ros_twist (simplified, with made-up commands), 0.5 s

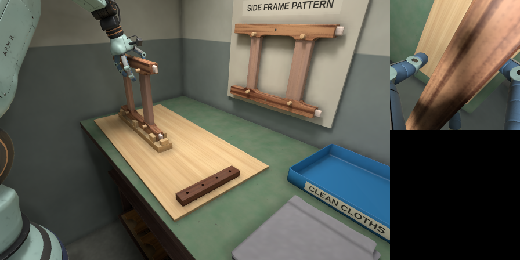R 509 353 276, 33 -5 -94, -93 16 -33, 88, tips 0 -52 146, 45 26 147, -45 26 147. Base. Camera 24 -461 467, 64 62 -45, 69 -72 -1

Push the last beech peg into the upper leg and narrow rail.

twist: {linear: {x: 0.001, y: -0.001, z: 0.027}, angular: {x: -0.06, y: -0.40, z: 0.00}}
gripper: {position: 0.088}
thumb: {thumb_x: 0.000, thumb_y: 0.000, thumb_z: 0.000}
index: {index_x: 0.000, index_y: 0.000, index_z: 0.000}
middle: {middle_x: 0.000, middle_y: 0.000, middle_z: 0.000}
cmd_vel: {linear: {x: 0.000, y: 0.000}, angular: {z: 0.000}}
